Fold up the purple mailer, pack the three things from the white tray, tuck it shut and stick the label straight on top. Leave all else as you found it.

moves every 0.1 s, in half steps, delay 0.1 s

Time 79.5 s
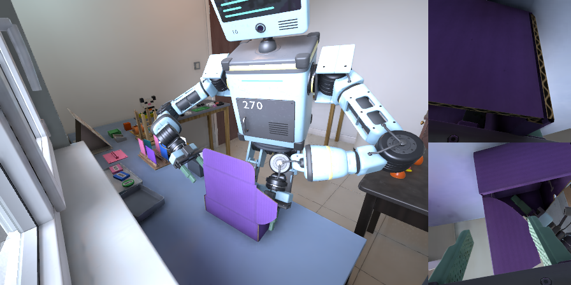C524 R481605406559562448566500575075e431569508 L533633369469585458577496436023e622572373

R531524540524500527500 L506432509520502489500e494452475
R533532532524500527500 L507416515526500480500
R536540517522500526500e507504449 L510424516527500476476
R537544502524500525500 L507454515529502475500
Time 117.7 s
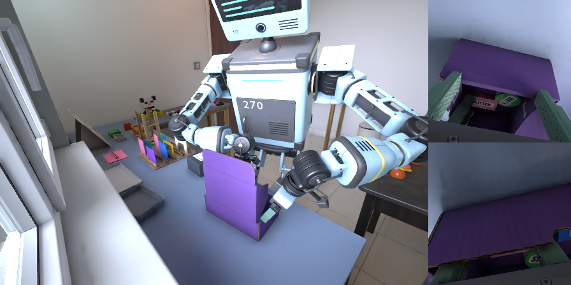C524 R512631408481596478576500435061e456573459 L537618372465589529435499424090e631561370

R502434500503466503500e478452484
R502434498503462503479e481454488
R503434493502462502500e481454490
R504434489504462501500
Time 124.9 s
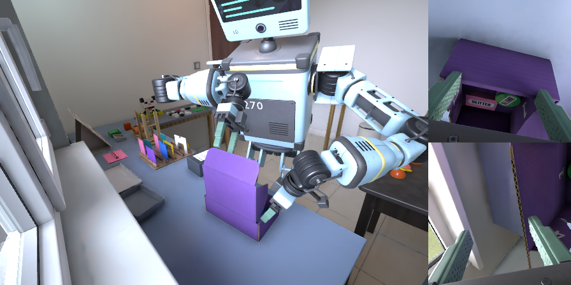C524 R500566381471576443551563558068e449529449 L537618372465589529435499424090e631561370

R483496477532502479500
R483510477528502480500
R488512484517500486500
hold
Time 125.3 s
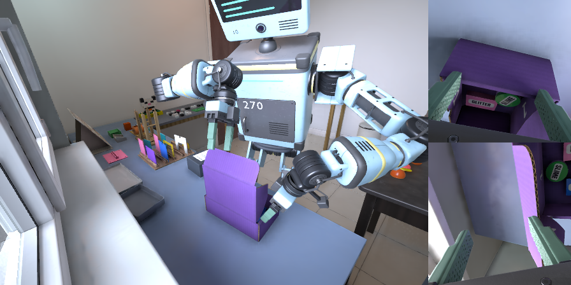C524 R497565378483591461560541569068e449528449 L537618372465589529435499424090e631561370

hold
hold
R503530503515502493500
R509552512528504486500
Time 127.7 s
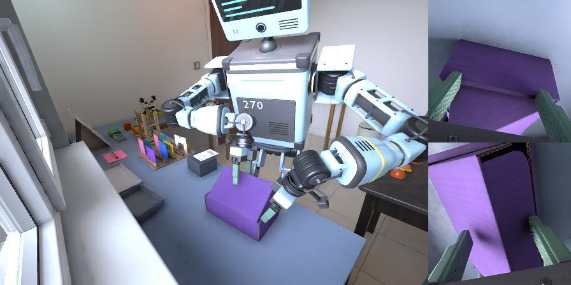C524 R516611400486594469562533571069e454553450 L537618372465589528435499424090e631561370

R500532498
R502524500502500500519
R511516512512500489500
R521512522522500481500
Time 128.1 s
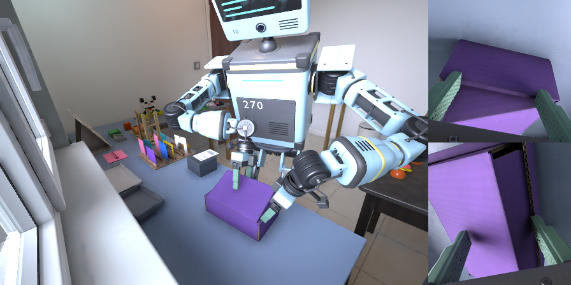C524 R517616401486594469562533571081e455556450 L537618372465589528435499424090e631561370

R521512522527500476500
R518520519529500473500
R510526510526500478500
R502526502519500484500
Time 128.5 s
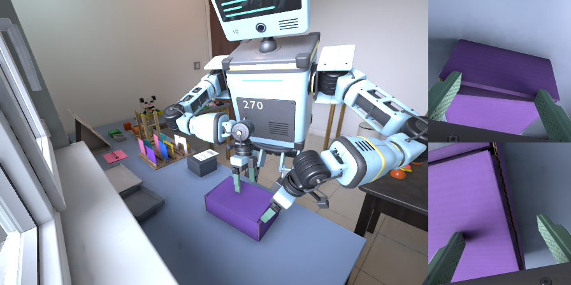C524 R521619405502599486566509575088e454560452 L537618372465589528435499424090e631561370

R500518498
R500514498 L502530502
hold
hold
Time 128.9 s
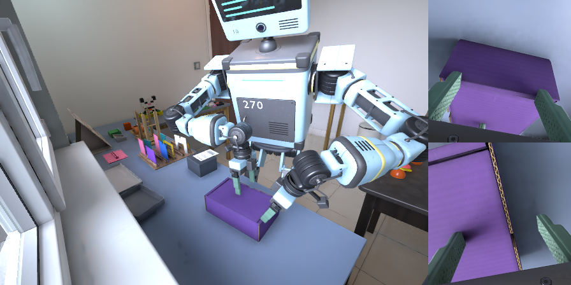C524 R521620405506599491566503575088e454561453 L537618372465589528435499424090e631561370

hold
R499514496505498497500 L502530500 B499500499
R497514495 L502530498 B498501498
R496514493 L501530496 B497501497
R496514491503498497500 L501530494499498496500 B495502496
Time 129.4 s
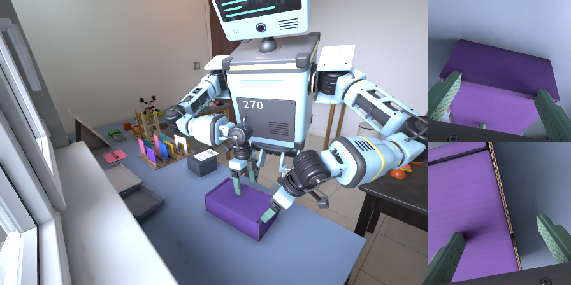C524 R521620405506599491566503575088e455561453 L537618372465589528435499424090e631561370

R495514487 L500530492499498496500 B494502495
R495514487503496495500 L500530492499496496500 B493503494
R493514485 L500530490 B493504494
R492514483505496497500 L499530488499496496500 B492504493
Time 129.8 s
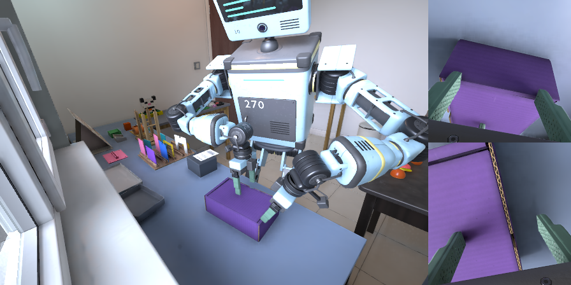C524 R521621405506599491566503575088e456561456 L537618372466590528435499424090e631561370

R494514481505496497500 L499530486499496496500 B491504492
R493514479 L501530484499496496500 B489504491
R493514477503496495500 L499530484499496496500 B488505491
R491514477503494497500e505496493 L498530482499494496500 B488505490
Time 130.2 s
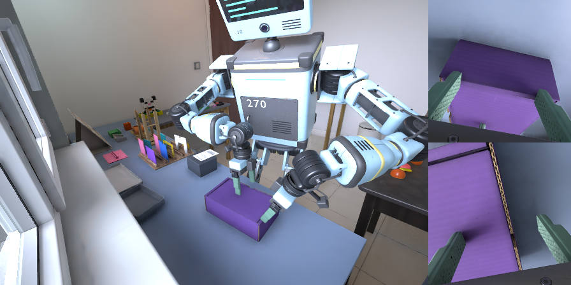C524 R521620405506599491566503575088e460560460 L537618372466590528435499424090e631561371

R493514475503494497500 L500530482 B488506489
R492512473505494497500 L500530482499494496500 B487506489
R492512471503494495500 L500530480499494496500 B486506488
R492512471503494495500 L500530480501494496500 B485506488
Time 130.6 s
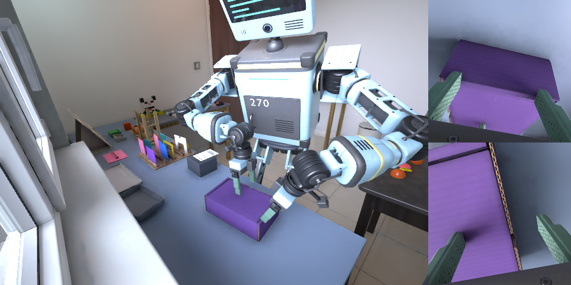C524 R521621405505600492566503575087e465558465 L537618372466590528435499424090e630561372

R492512471503494495500 L500530480499494496500 B485507488
R492512471503492497500 L500530480499494496500 B485507487
R493512469503492497500 L502530479499494496500 B485507487
R493512469503492495500 L501530477499494496500 B484507487
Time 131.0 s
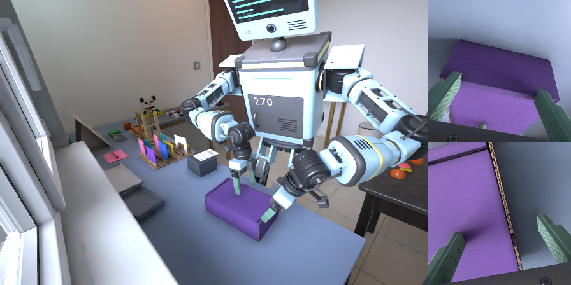C524 R521621405505600492566503575088e471558470 L537618372466590528435499424090e630561373

R493512469501492496500 L501532477499494496500 B484507487
R493512467501492496500 L503532477499494496500 B484507487
R495512466503492495500 L504532479499494496500 B484507487
R495512468503492495500 L504532479499494496500 B484507487
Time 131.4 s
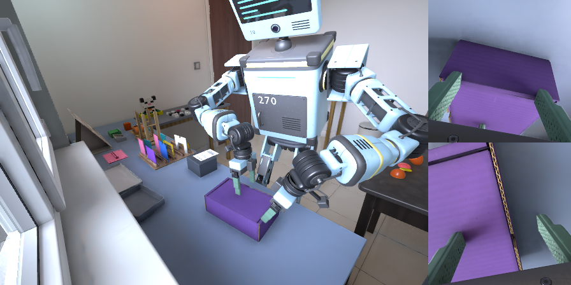C524 R521621405505600492566503575088e479557476 L538618372465590528435499424090e630561375

R495512468501492496500 L504532481499494496500 B485507487
R497512468501492496500 L504532481499494496500 B485507487
R497512468501492496500 L504532481499496496500 B485507487
R498512470503492495500 L504530483499496496500 B486506488
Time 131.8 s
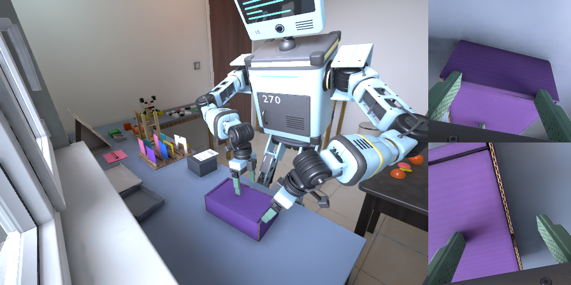C524 R521621405505600492566502575087e488556480 L538618372465589528436499423089e630561376

R498512472503492495500 L505530485499496496500 B486506489
R498512472501492496500 L505530485499496496500 B487506489
R500512473501492496500 L507530484 B488505489
R501512475501492496500 L507530486499498496500 B488505490
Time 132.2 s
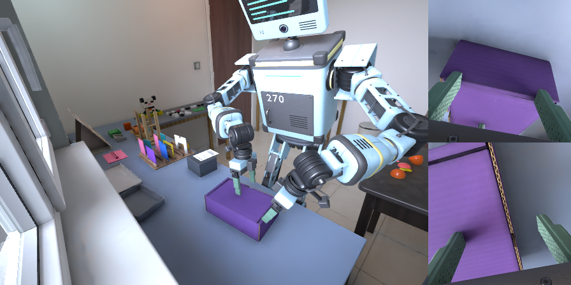C524 R521621405505600492566503575088e497555483 L538618371465589528436499423089e630561378

R501512475503492495500 L506530489497498497500 B489505491
R501512477503492495500 L506530490497498497500 B490504492
R502512479 L506530490 B491504493
R502512481501494496500 L504530491499500496500 B492504493
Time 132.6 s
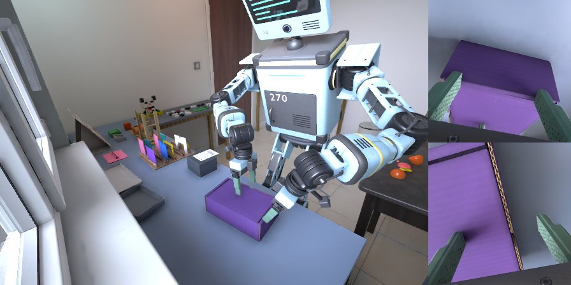C524 R521621405505600492566502575088e505554484 L538618372465589528437499423089e630560379

R504512483501494496500 L507530492 B493503494
R505512485501494496500 L507530494499500496500 B494503495
R505510487501494496500 L507530496 B495502496
R508510488 L508530498 B496502496
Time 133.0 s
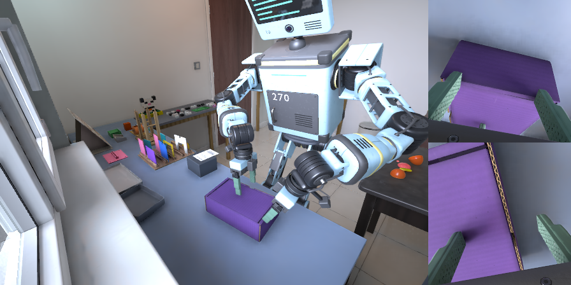C524 R521621405505600492566503575088e510554485 L538618372465589528436499423089e630560380

R508510490 L508530500 B497501497
L509530502 B498501499
hold
R509510496 L509530504
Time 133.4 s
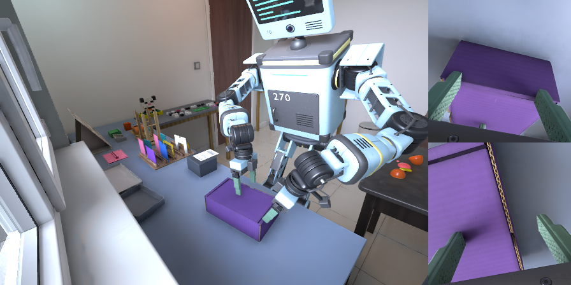C524 R521621405505600492566503575088e512554485 L538618372465589528436499423089e630560380

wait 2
R494462511500500500500 L499514496500500500500
R489420525500500500468 L500524498
R481398533497502505500 L502526498
R484406540494502510500
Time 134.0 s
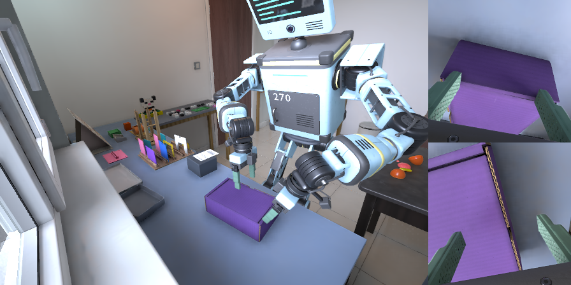C524 R520613408504600491567504574086e507551488 L538618371463589529437499423091e630561380

R477420552491504514500e436458555
R471434566489506517500
R465458581489506517500
R460478591487506517500
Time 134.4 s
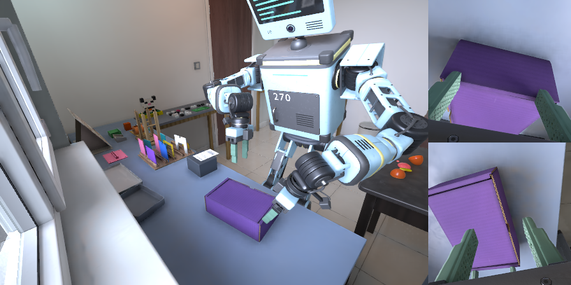C524 R516595419494599484568516571056e494542500 L538618371464588529436499423091e630561380

R459494593487506517500
R459500595489506517500
R459504595489506517500e462496598
R459506595489506517500
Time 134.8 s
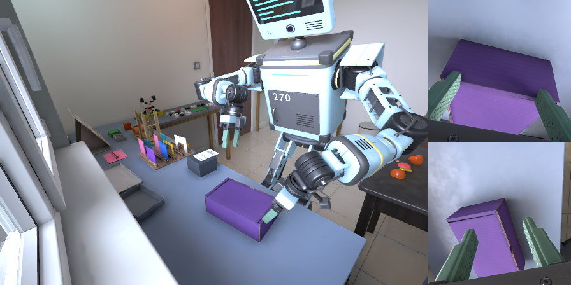C524 R508591439480595475568532566056e482541520 L538618371464588529436499423091e630561380

R459504595487506517500
R459506595487508517500
R459510593489508517500
R458518591489506517500
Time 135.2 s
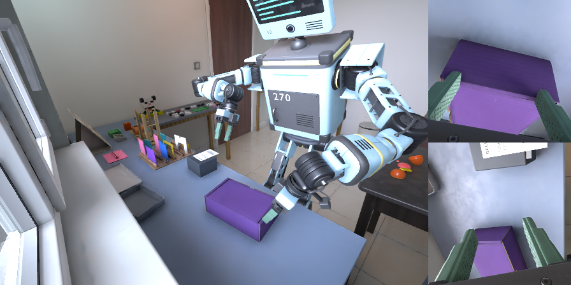C524 R499591460467589467566547559056e477541543 L538618371464588529436499423091e630561380

R463536584489506517500
R466554577487506517500e518518601
R471572564487506517500e522526581
R476578548489506515500e521534559
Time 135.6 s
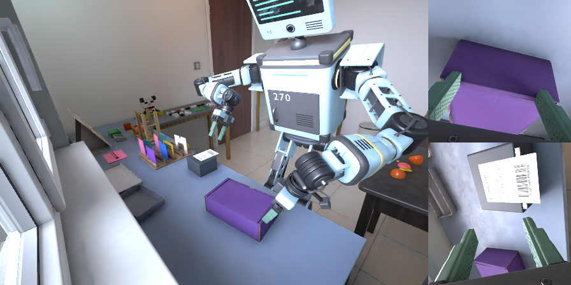C524 R492598479454580462562560551056e479544566 L538618371464588529436499423091e630561380

R487554525494504510500e513526530
R495520505e502508510
hold
hold
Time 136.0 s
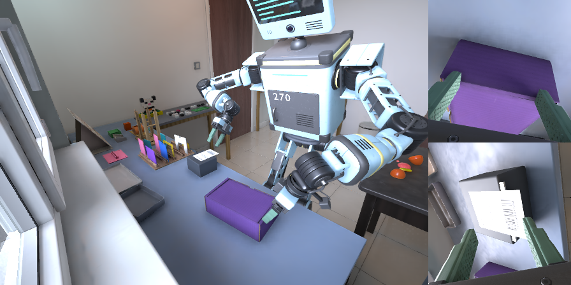C524 R489609486447574459558567546056e482549574 L538618371464589529436499423091e630561380

R498502498
hold
hold
R497502497
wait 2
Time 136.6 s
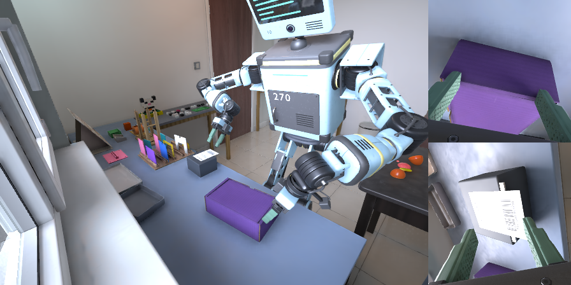C524 R489609486447574459558567546056e482549573 L538618371464588529436499423091e630561380

hold
R495522495500502500500
R492540492
R487542488500502498500
R485532487
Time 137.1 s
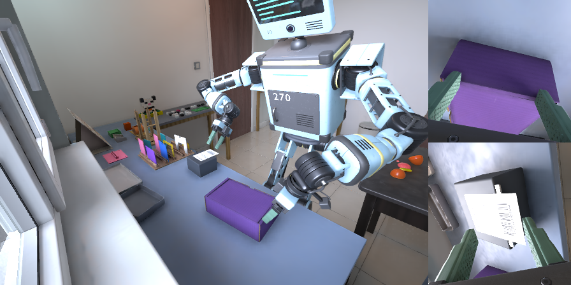C524 R488613485447574459558567546056e482551572 L538618371464588529436499423091e630561380

R488518490
hold
hold
R500500498500500500495
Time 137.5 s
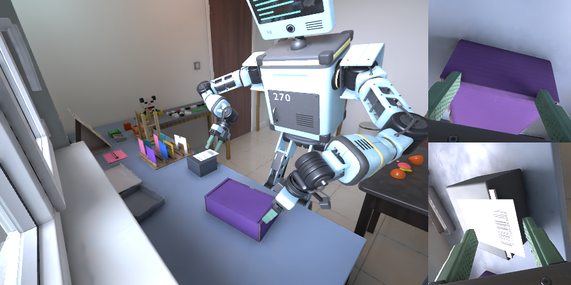C524 R486617484447575459559567545056e482553571 L538618371464588529436499423091e630561380

hold
R497502497500500500495
hold
R500502498500500500495
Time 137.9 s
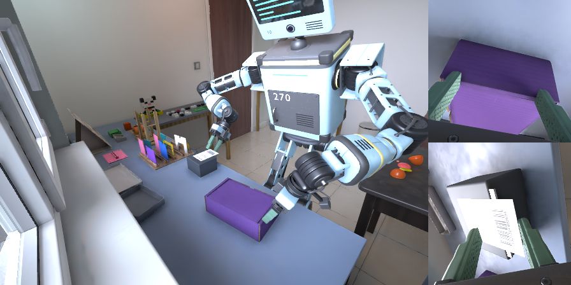C524 R486617484447574459559567545046e482553571 L538618371464588529436499423091e630561380

hold
R498502498500500500495
hold
R497502497502500500495
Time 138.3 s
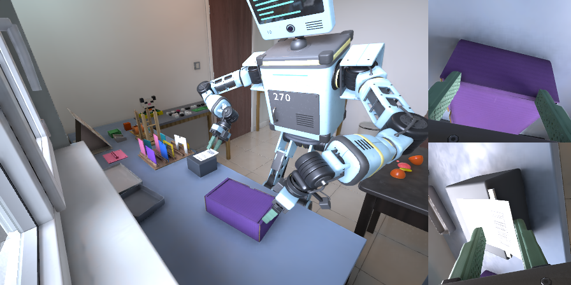C524 R486617484447574459559567545036e482553571 L538618371464588529436499423091e630561380

hold
R499500496500500500495
hold
R500502498500500500495
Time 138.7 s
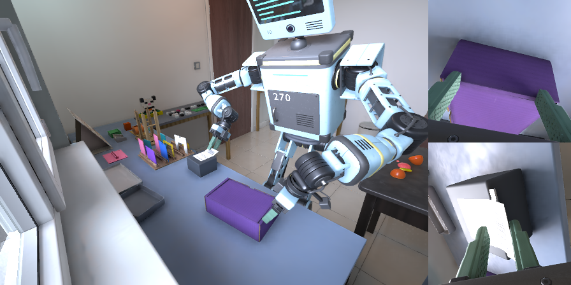C524 R486617483447574459559567545026e482553571 L538618371464588529436499423091e630561380

hold
R498502498500500500495
R498502498
R500502498500500500495
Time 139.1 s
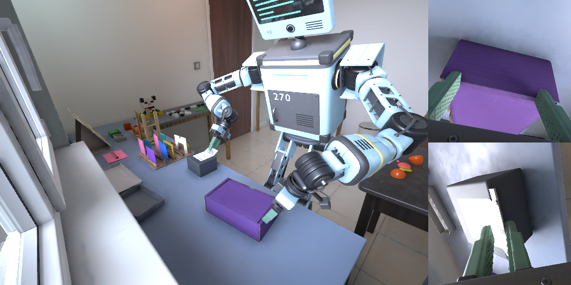C524 R486617483447574459559567545016e482553571 L538618371464588529436499423091e630561380

hold
R500502498502500500497
hold
R497500497500500500497
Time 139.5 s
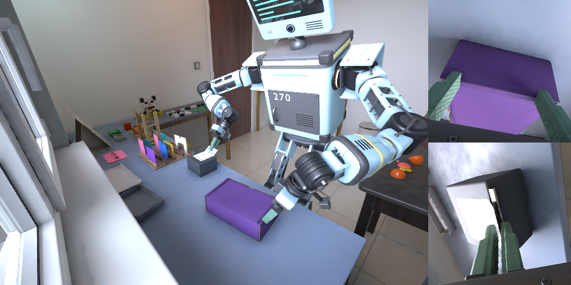C524 R486617484447574459559567545006e482553571 L538618371464588529436499423091e630561380

hold
hold
hold
R502492502
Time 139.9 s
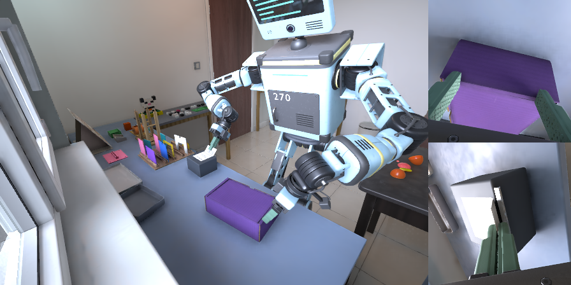C524 R486616483446573459558568545000e482553571 L538618371463588529436499423091e630561380

R500472500
R495448495
R490434490
R487420488e490456500
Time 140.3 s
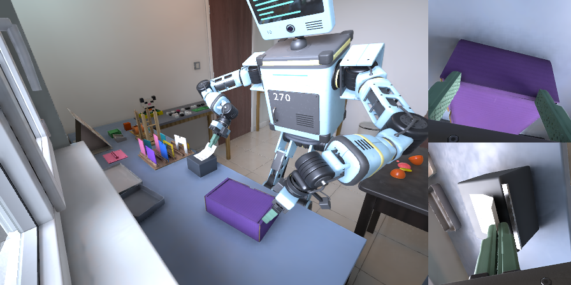C524 R485610483447574459559567545000e481550572 L538618371463588529436499423091e630561380

R492416483
R510446453498498502500
R529488418495494505500
R537506398493492508500
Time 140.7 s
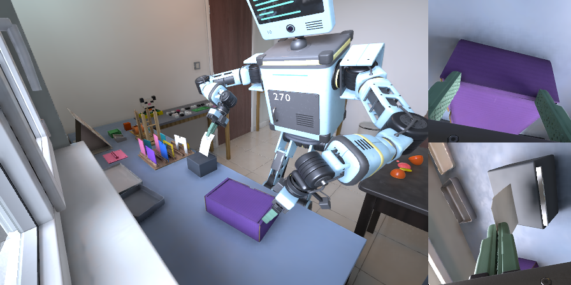C524 R485595478447574458558568545000e479543568 L538618371464589529436499423091e630561380

R539508397493492508500e499526390
R539508397492492508500e507522390
R539508397492492508500
R539508397493494508500
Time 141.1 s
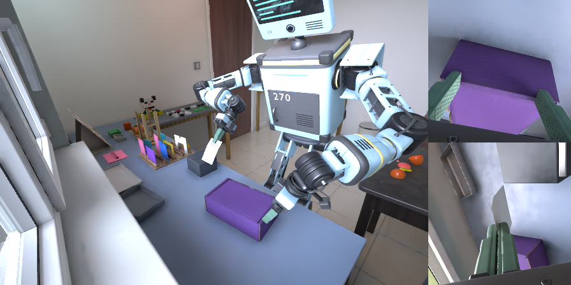C524 R493596457445568452552573544000e478549545 L538618371464588529436499423091e630561380

R541506397493494508500
R541506397492492508500e531516407
R539506399492492508500e535510415
R538508400493492508500e539510418
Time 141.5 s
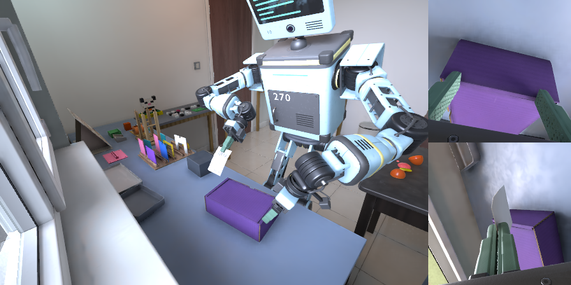C524 R502597435444562445545578543000e484554524 L538618371464588529436499423091e630561380

R539508399493492506500e544512421
R539508399493492506500e547512424
R539508399493492508500e552508427
R539508397492492508500e558506430
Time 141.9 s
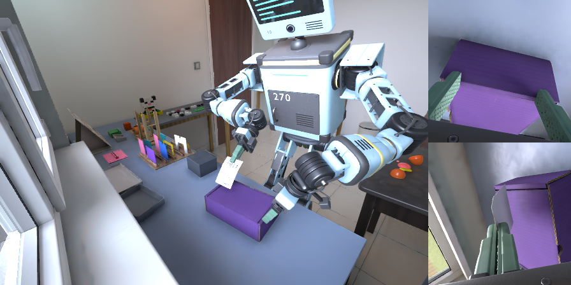C524 R510598414444556439538583541000e493556506 L538618371464588529436499423091e630561380

R537508406493492506500e558504438
R522506440495494503500
R506504478498498502500
hold
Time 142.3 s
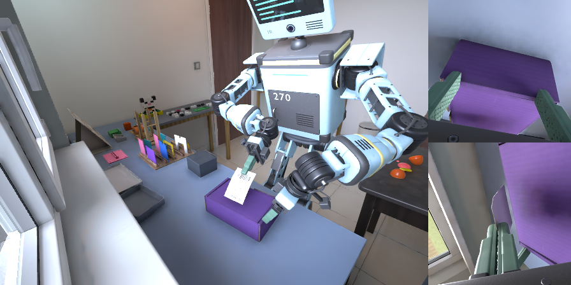C524 R518599396444550434532586539000e504557494 L538618371463588529436499423091e630560381

hold
hold
R499524494
R500546492
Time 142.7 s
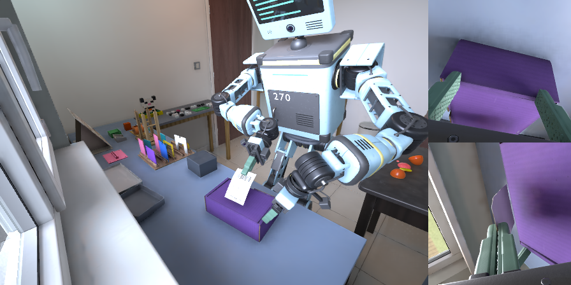C524 R518599396444550434532587538000e505557493 L538618371464588529436499423091e630561381

R506556501
R510552510500502498500
R511550514
R508544510
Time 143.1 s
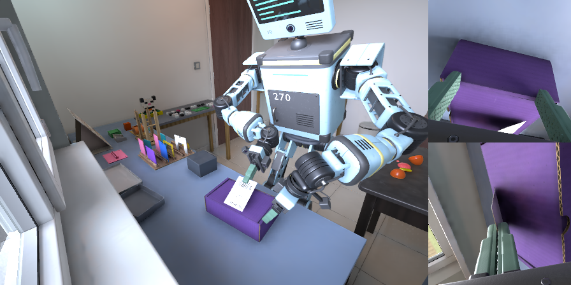C524 R519609396444550434532587538000e507563494 L538618371464588529436499423091e630561380

R506536507
R503526503500500500516e504506499
R502516502
hold
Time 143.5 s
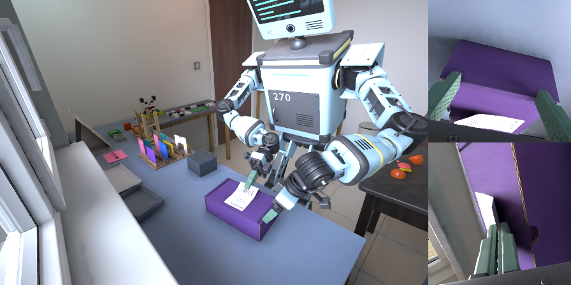C524 R521617398444550434533587538007e509567495 L538618371464588529436499423091e630561380

hold
hold
hold
R516504517
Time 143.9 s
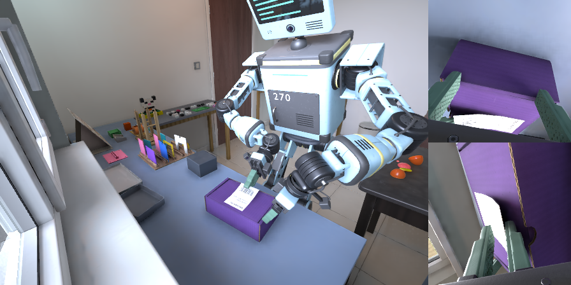C524 R521617398444549434532587537015e509567494 L538618371464588529436499423091e630561380

R528498533505500497500
R520482524514498489500
R498464498522498481495
R470474464526500480500
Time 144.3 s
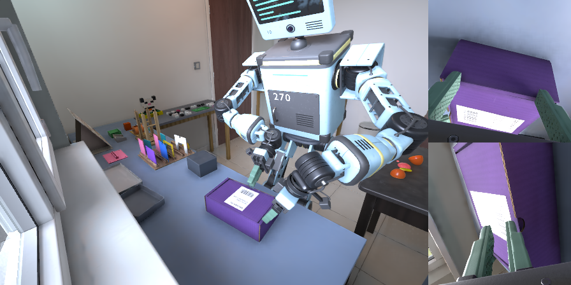C524 R524614403447556437536583543016e507566496 L538618371464588529436499423091e630561380

R452498439524500480495
R442512431520500481497
R440512431519500484500
R448510440515498486497
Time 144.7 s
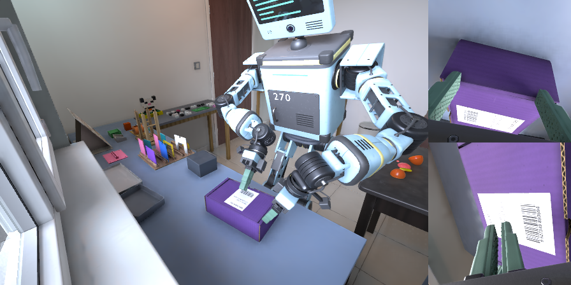C524 R514613391456573448547568556007e509560491 L538618371464588529436499423091e630561380

R458508448514498489500
R461510453512500489500
R475518469508500492500 L502528500
R489532486 L502532500
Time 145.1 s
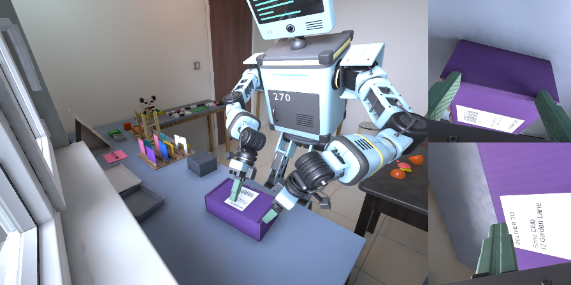C524 R505615381463582456553558562000e520556481 L538618371464588529436499423091e630561380

R495530497
R497516497
hold
hold
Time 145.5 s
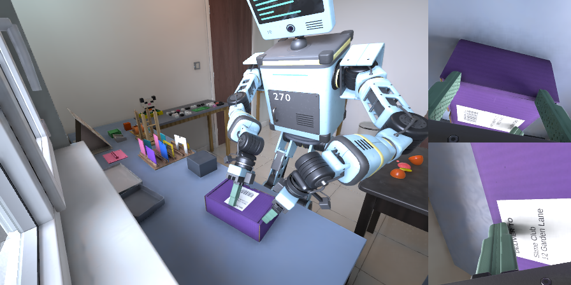C524 R505619380463582456552557563000e524556479 L538618371463588529436499423091e629561381

R511508514
R525510531e451510529
R536512545e446510536
R540512551
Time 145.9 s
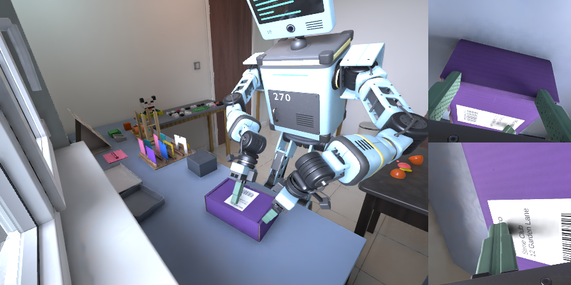C524 R508619384462581455552558563000e520557482 L538618371463588529436499423091e630561380

R542514552
R544514552
R544514554
R542508552
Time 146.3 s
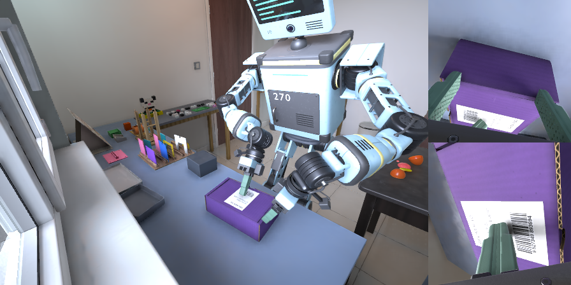C524 R517619394462581455551559562000e511560489 L538618371463588530436499423090e629561381

R526478543
R505444532503500497540e465470516
R477430536502500500540 L503530497
R462444549502500500540 L503524497
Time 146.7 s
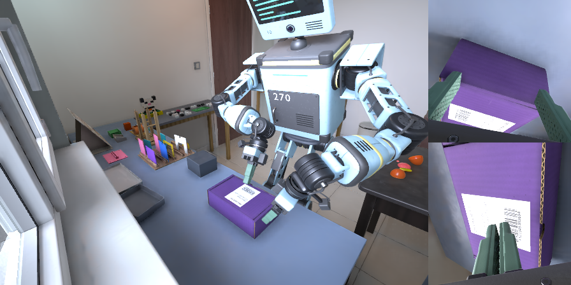C524 R520611403463581456552558563010e505558493 L538618371465588531436501423090e629561381

R449458558502500498540 L509494496
R444466561502500498538 L516460490
R444468563500500500500 L526432486
R450472562 L535422484
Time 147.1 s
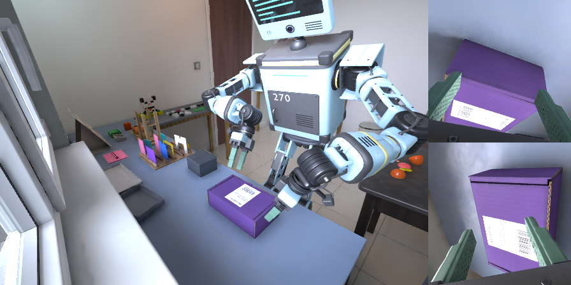C524 R509602415464582456553557563068e493554505 L540613370465589529436500423090e631559379

R470488539 L543432482
R488498513 L545440482e545466488
L532466487
hold
